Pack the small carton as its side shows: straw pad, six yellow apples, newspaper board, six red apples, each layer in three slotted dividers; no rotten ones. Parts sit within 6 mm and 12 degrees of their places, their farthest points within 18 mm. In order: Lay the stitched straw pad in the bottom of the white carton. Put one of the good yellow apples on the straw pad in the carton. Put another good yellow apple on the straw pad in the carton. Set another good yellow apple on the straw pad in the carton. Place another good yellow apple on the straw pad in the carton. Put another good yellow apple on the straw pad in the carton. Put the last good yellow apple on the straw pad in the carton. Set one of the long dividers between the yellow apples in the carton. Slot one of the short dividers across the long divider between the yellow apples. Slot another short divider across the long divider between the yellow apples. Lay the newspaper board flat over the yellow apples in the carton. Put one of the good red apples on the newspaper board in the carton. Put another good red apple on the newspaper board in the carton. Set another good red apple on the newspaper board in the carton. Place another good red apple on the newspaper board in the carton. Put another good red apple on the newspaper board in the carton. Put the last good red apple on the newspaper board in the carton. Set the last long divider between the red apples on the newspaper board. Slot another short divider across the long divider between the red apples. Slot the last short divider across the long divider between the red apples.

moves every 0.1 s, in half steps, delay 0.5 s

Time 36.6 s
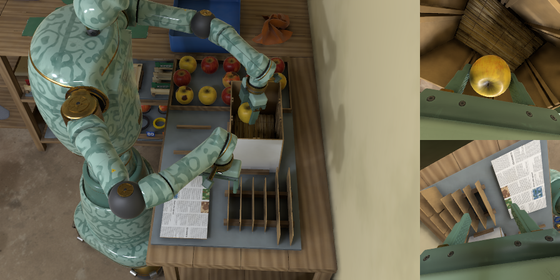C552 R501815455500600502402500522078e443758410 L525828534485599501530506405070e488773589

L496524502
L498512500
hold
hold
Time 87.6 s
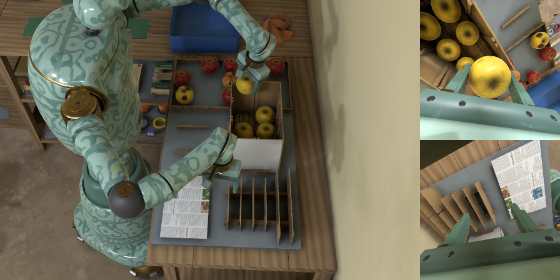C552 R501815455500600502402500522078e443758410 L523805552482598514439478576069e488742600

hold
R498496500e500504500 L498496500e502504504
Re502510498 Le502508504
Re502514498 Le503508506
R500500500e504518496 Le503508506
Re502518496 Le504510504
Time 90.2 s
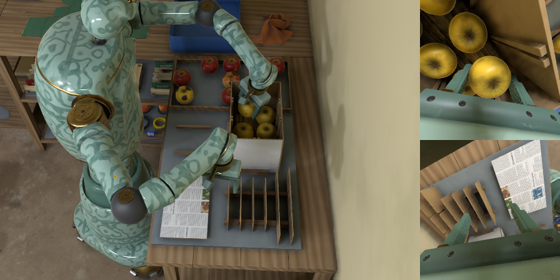C552 R501815455500600502402500522078e444763409 L524840553479596517441473576069e492767597

L498504502
hold
hold
hold
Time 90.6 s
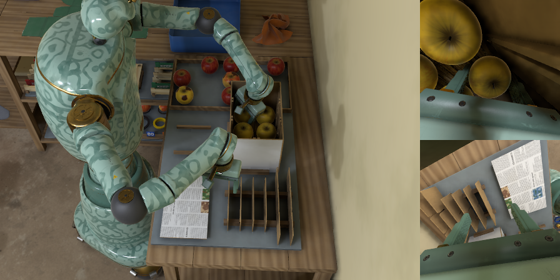C552 R501815455500600502402500522078e444763409 L522850556476595519441471575069e492773598

hold
L500498500
hold
hold
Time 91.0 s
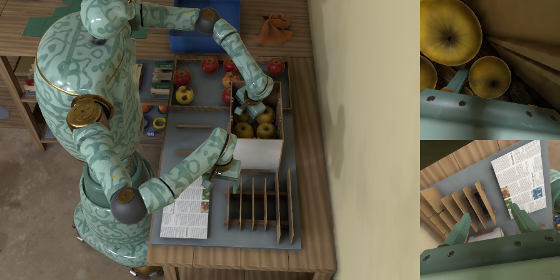C552 R501815455500600502402500522078e444763409 L522851556477595519441471575069e492773598

hold
L500498502500500500507
L498500502
R500500502500500500460
R506502501500498500460 L500494500
R518506498500498500460 L504484498
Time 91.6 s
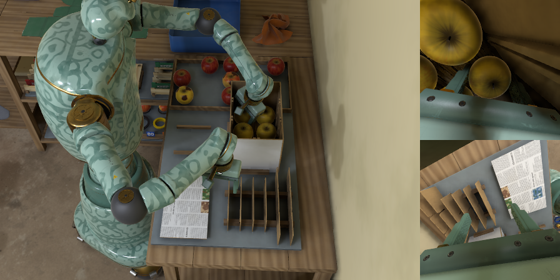C552 R501815455500600502402500522078e444763409 L522850556477595519441471575069e492773598

R539516494500496500482 L507468495
R563530490500492500500 L509456491
R580538486500490500500 L511440489498506500500
R590542485500490500500 L509428487494516499500
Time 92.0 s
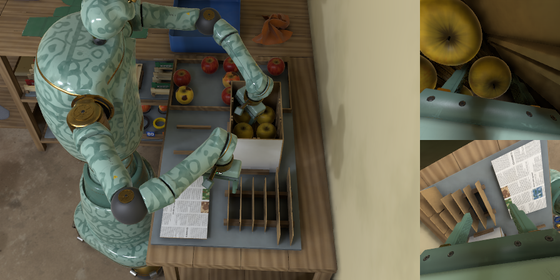C552 R502815455500600502402500521042e445763409 L522850556477595519441471575076e492773598

R596542485498490498500 L504416480490524499500
R598542486498488498500 L499408474488528499500
R594540487500488498500 L488412477490528499500
R586538486500490496500 L479428486492522499500
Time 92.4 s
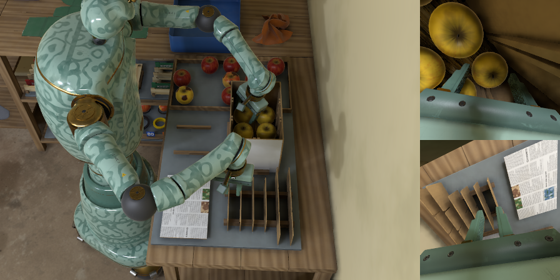C552 R515821453499600502401499516024e453766415 L524841554477596518442471577076e492768597

R567530489498494496500 L475444512494520499500
R545520494498496498500 L472458543494522499500
R522508498 L473470572492526499500
R508502499498498498500 L477476590490530499500
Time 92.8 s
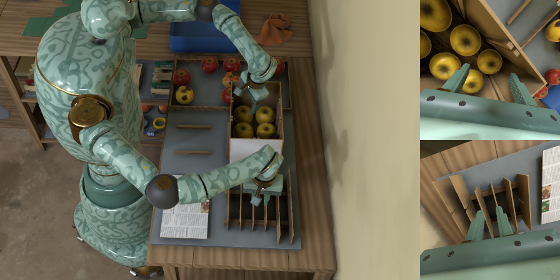C552 R536831450498600502400498508024e467773428 L524821549482597515459479589076e492757598

L480480601490530499500
L484486605492530497500
R498498500 L488488605492532497500
L490490605492532497500
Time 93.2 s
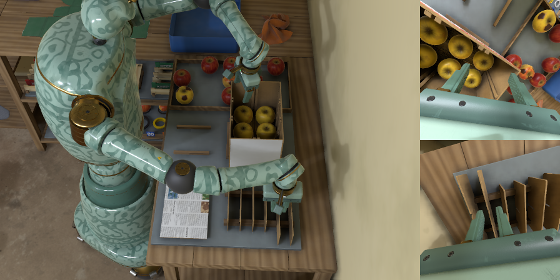C552 R547836448499600502400499505024e475776440 L518812557486598512475485596076e489751612

L490494605494530497500
L489496607494532495500
L490502605494532495500
L490510603494530495500
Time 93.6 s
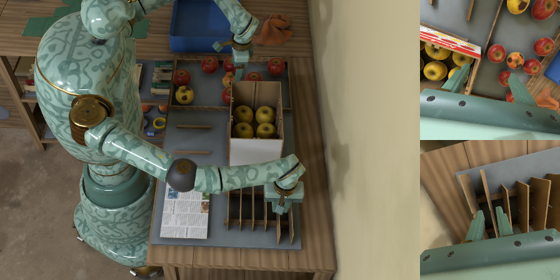C552 R547836448499600501400499504024e475776440 L515808579491599507498492600076e482752636

L489520593494528495500
L486532581496528496500
L486534559498522496500
L490526535498514496500
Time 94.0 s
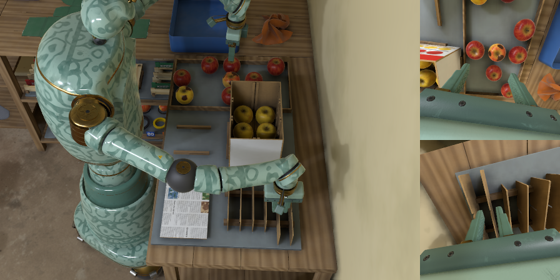C552 R547836448500600501400500504024e475776440 L513807602496600504523498597076e468757654

L494516516
L498506504500502500500
L498500502
hold
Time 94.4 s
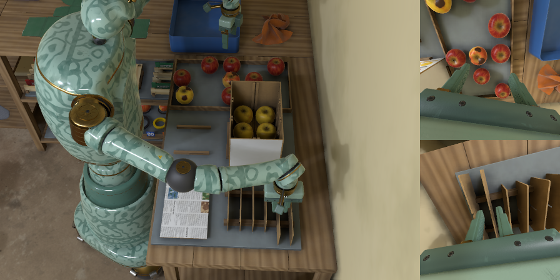C552 R547836448500600501400500504024e475776440 L510813620499600500542500591076e455764665

hold
hold
hold
L500500496
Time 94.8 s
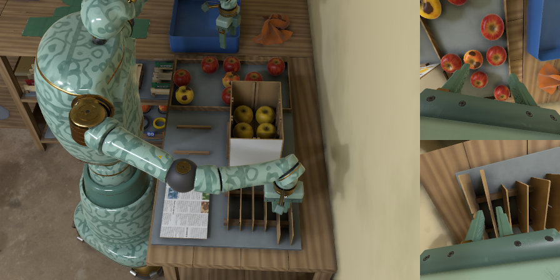C552 R547836448500600501400500504024e475776440 L509815622500600500545500590076e453765667

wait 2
R500500500 L498498500
R500508498
R500520496
R501530494500502498500
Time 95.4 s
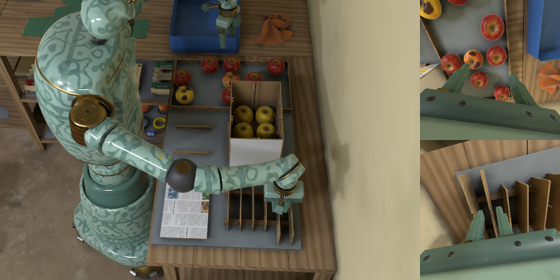C552 R547836448500600501400500504024e475776440 L509815621500600500544500590076e454765667

R500536496
R498532498
R500524500
R500512500
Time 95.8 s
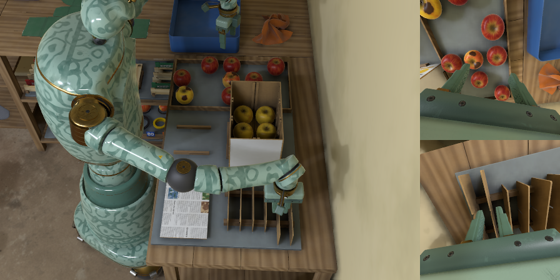C552 R547838447499600501400499504024e475777440 L509815621500600500544500590076e454765667

hold
hold
R498500500500500500476
hold
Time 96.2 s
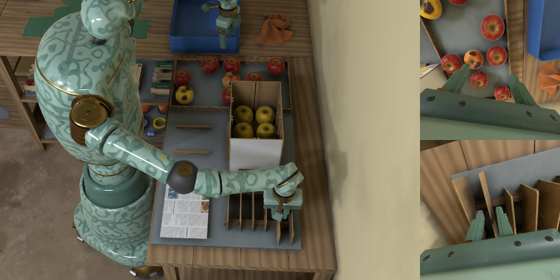C552 R547845447500600501400500505024e475780442 L509815621500600500544500590076e454765667

hold
R500498500
R500496500
R500486500
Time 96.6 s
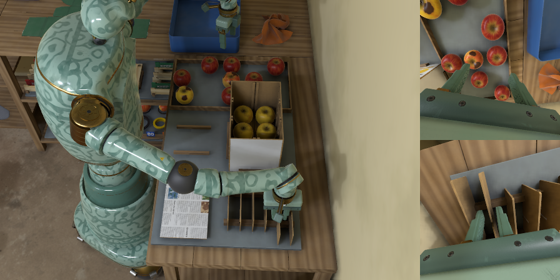C552 R547846447500600501400500505022e475781442 L509815621500600500544500590076e454765667

R500472500
R500458500
R500444498e499466488
R499426494
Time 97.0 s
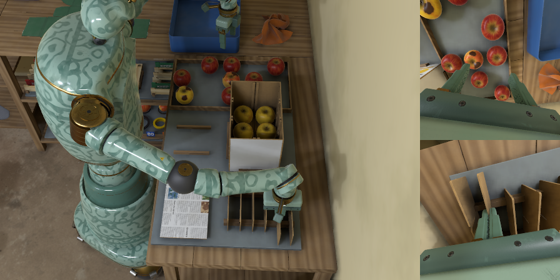C552 R547846447500600501400500505002e475781442 L509815621500600500544500590076e454765667

R493410493
R489400493
R486398495
R484398502
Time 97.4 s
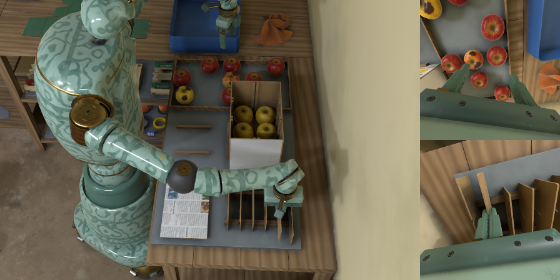C552 R547837447500600501400500505002e475776440 L509815621500600500544500590076e454765667

R483398512
R483406532
R483418553
R483436573
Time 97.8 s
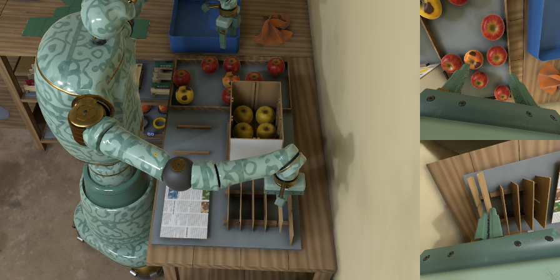C552 R545816445501600501400501505002e473766435 L509815621500600500544500590076e454765667

R483452589
R484472597
R486486603
R488496605e516478540
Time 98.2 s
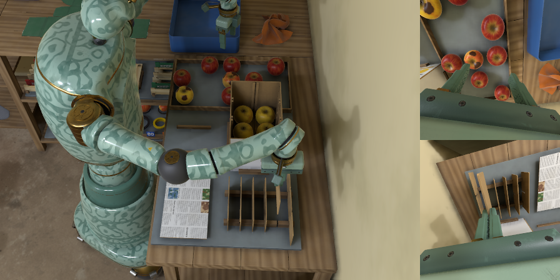C552 R542796452501600501400500505002e472756435 L509815621500600500544500590076e454765667

R488502603e516484542
R486506603
R486512603
R486516601
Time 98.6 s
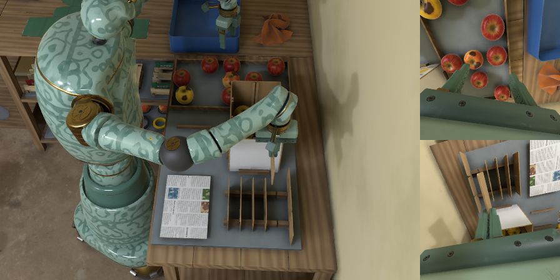C552 R538788473500600501400500504002e475750441 L509815621500600500544500590076e454765667

R484518601
R485516593
R486514579
R490510557
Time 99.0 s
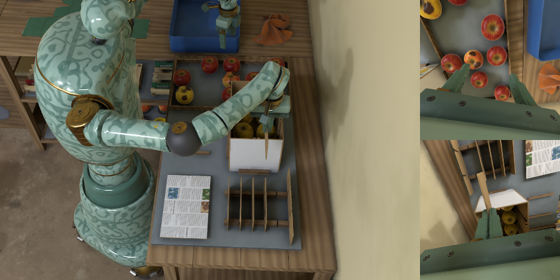C552 R535790496500600501400500504002e479748452 L509815621500600500544500590076e454765667

R492506535
R496502516
hold
hold
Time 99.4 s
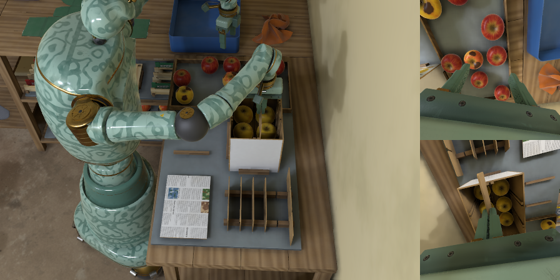C552 R532794516500600501400500505002e482748464 L509815621500600500544500590076e454765667

R498500498
R498504498
R496506496
R497508494
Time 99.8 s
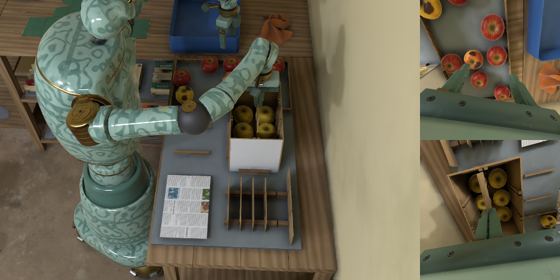C552 R532795521500600501400500504002e483749467 L509815621500600500544500590076e454765667

R499510494
R498510496
R498508496
R498510496
R498510498
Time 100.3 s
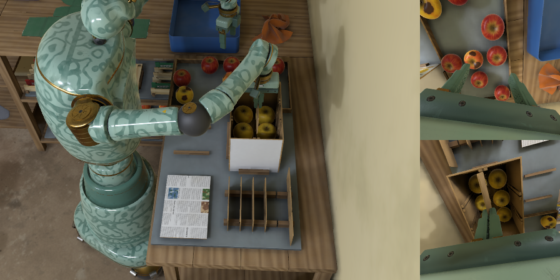C552 R531796520500600501400500504002e483750466 L509815621500600500544500590076e454765667

R498510500
R498510502
R498510500
R498510500
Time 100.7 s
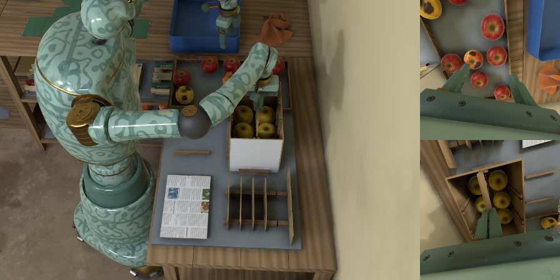C552 R531799519500600501400500505002e483751465 L509815621500600500544500590076e454765667

R498510500
R500510500
R500506500
R498502500
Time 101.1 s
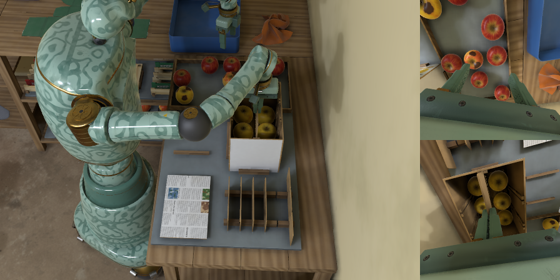C552 R531801519500600501400500505002e483752464 L509815621500600500544500590076e454765667

hold
hold
hold
hold
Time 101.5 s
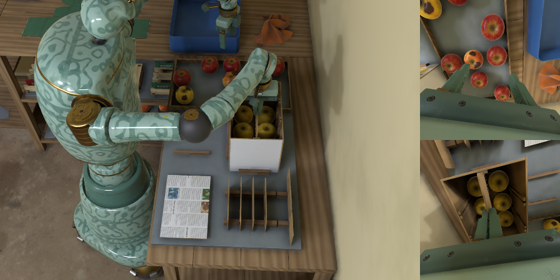C552 R531803519500600501400500505002e484754464 L509815621500600500544500590076e454765667

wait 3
R498510500
R496524500
R498542500
R498556500
R498564500
R498566502
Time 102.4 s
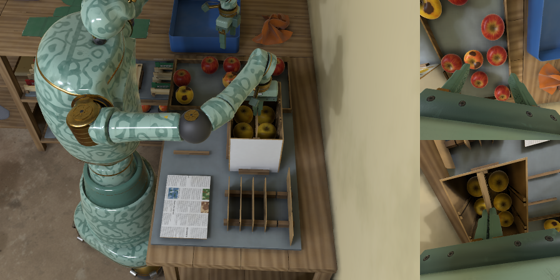C552 R531804519500600501400500505002e484754464 L509815621500600500544500590076e454765667

R498568502
R498566502
R498568502
R498564504
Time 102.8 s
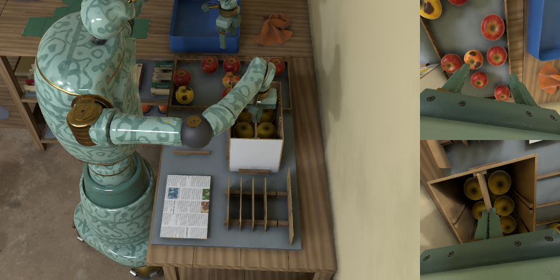C552 R531816520500600501400500505002e484761463 L509815621500600500544500590076e454765667

R497564506
R497580506
R498570504
R496556502
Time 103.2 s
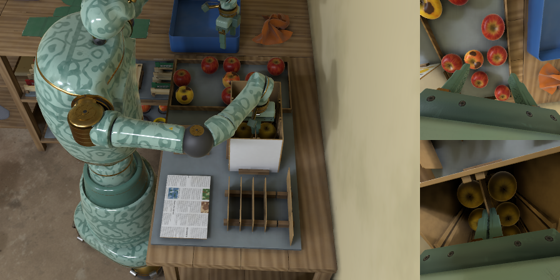C552 R531830519500600502400500505002e484770463 L509815621500600500545500590076e454765666

R504502500500500500500 L504502500
hold
hold
hold
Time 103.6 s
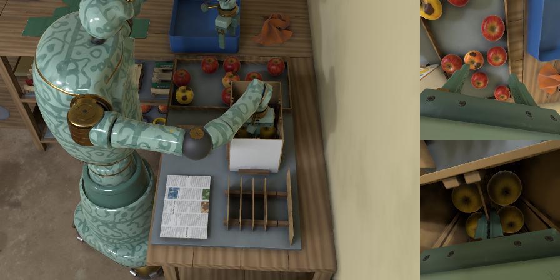C552 R531836520500600502400500505003e484774464 L508815621500600500544500590076e454765667

hold
hold
hold
hold
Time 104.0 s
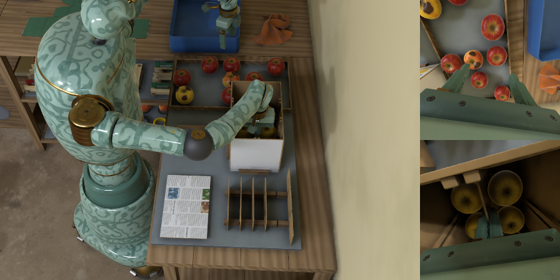C552 R532836520500600502400500505002e484774464 L509815621500600500544500590076e454765667

hold
R500498502500500500510
hold
hold
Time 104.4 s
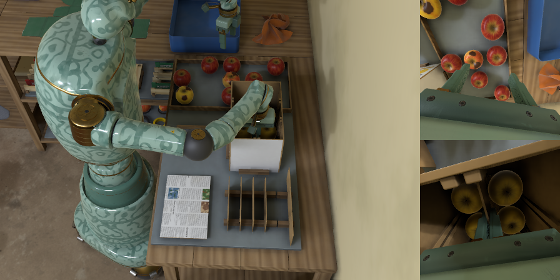C552 R532836520500600502400500505002e484774464 L509815621500600500544500590076e453765667

R500490504
R499480510
R499474526
R502474540502500500500
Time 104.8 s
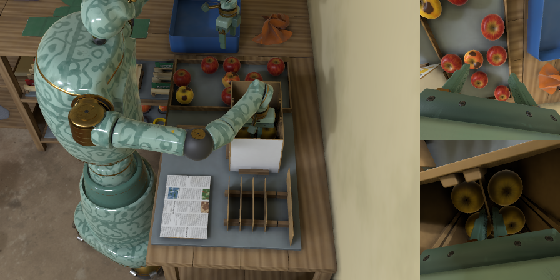C552 R532836520500600501400500505012e484774465 L509815621500600500544500590076e453765667

R503478553504500500500
R502484559504500500500
R501490550504500500500
R500492536
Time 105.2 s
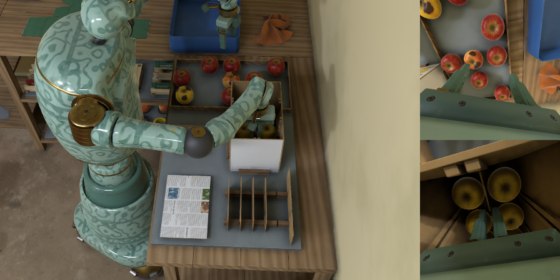C552 R532832523500600502400500505012e485772467 L509815621500600500544500590076e454765667

R498496518
hold
hold
R500500500
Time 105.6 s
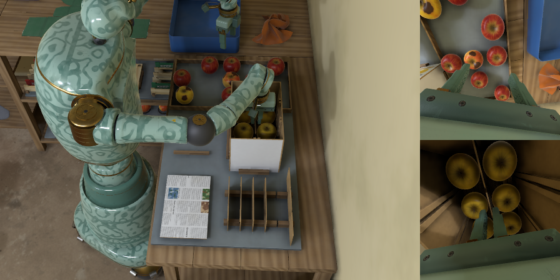C552 R533829535500600504400499505012e486771477 L509815621500600500544500590076e454765667

R500500500500500500488
hold
hold
hold
hold
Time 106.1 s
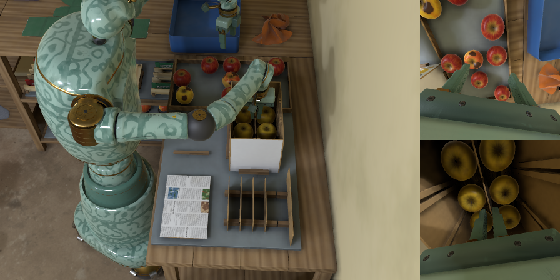C552 R532828537500600505400499505012e486770479 L509815621500600500544500590076e454765667

hold
R500486500
R500470498500500500524
R499454490
R497444474
R496448443
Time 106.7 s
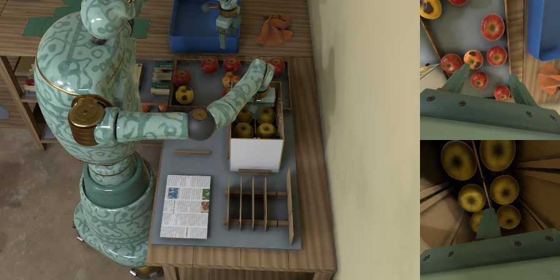C552 R533828537500600505400499505000e486770479 L509815621500600500544500590076e454765667

R494456417
R494466401
R492474397498500500500
R491482393
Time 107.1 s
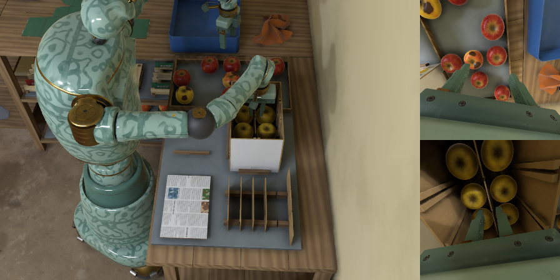C552 R533821536500600505400499505024e486765476 L509815621500600500544500590076e454765667

R491492391498500502500
R492514395
R492534399498500502500
R492548403
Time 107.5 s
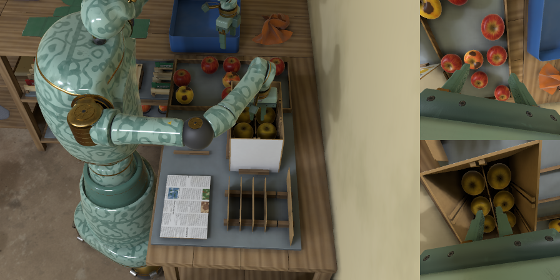C552 R532812517500600505400500505024e483761458 L509815621500600500544500590076e453765667

R491556407
R493560409498500500500e465528450
R493560411
R494556417498500502500
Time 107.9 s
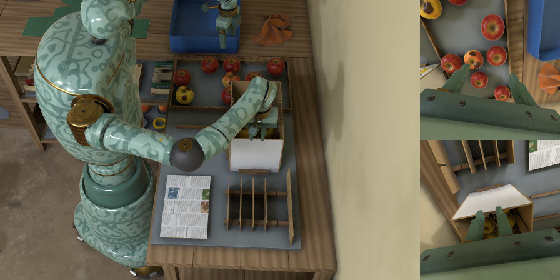C552 R530813494500600504400500505024e476764440 L509815621500600500544500590076e453765667

R493550429
R495536449498500500500
R497520468
R499508486
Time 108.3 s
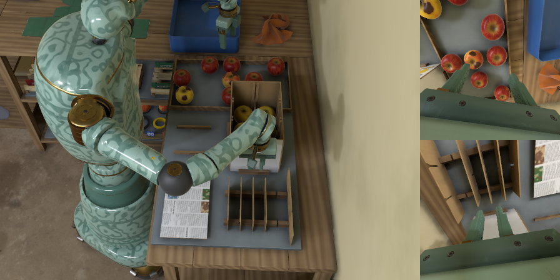C552 R529825473500600503400500505024e468771429 L509815621500600500544500590076e453765667

hold
hold
hold
R498510500
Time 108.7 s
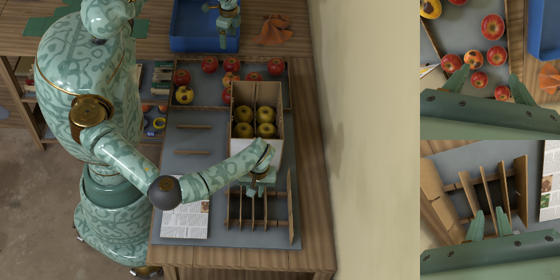C552 R528835460499600502400499505024e464775425 L509815621500600500544500590076e453765667

R496520498
R496530498
R498536500
R500532500
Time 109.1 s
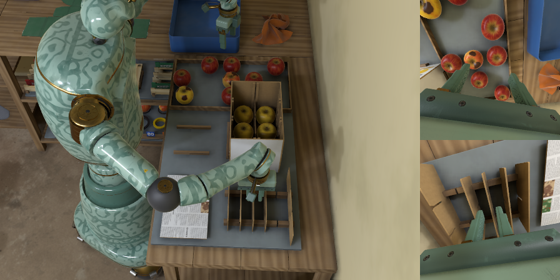C552 R528836458499600501400499505024e464775424 L509815621500600500544500590076e453765667

R500524500
R498512500
hold
hold
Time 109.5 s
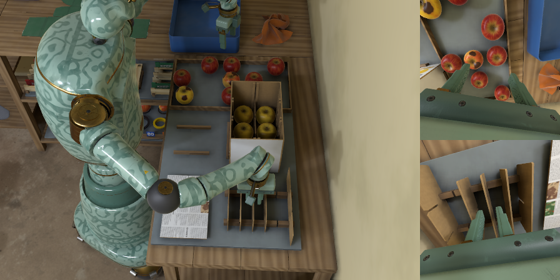C552 R528842458499600501400499505024e463778425 L509815621500600500544500590076e453765667

hold
R500498500500500500476
hold
hold
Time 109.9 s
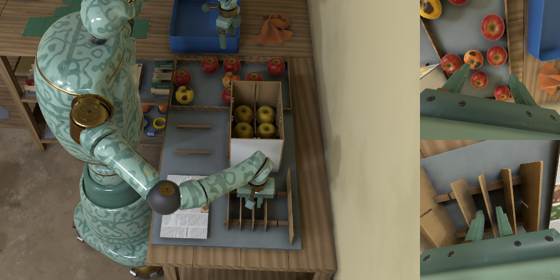C552 R527846458499600501400499505024e463780425 L509815621500600500544500590076e453765667

hold
R498494500
R500482500
R500466500500502500500
R498450500500504500500
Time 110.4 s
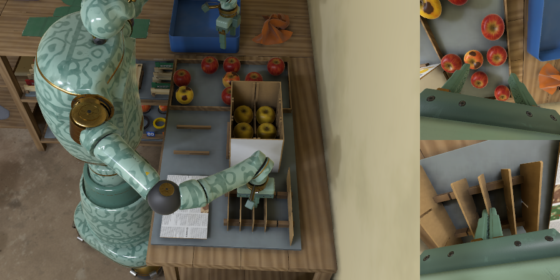C552 R528846458499600501400499505002e463780425 L509815621500600500544500590076e453765667

R500436502500512500500
R499422506500524500500
R501412514500532500500
R500410524500534500500
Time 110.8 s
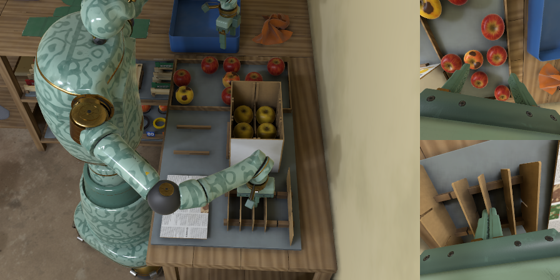C552 R528843458499600501400499505002e463778425 L509815621500600500544500590076e453765667

R501410534500536500500
R502412540498536502500
R501416548500536502500
R503422555500536500500
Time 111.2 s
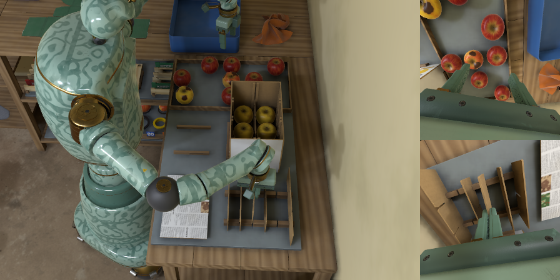C552 R528828459500600502402500518002e464770424 L509815621500600500544500590076e453765667

R502426560500536500500
R501432566500536500500
R503438575500538500500
R502448581500536500500
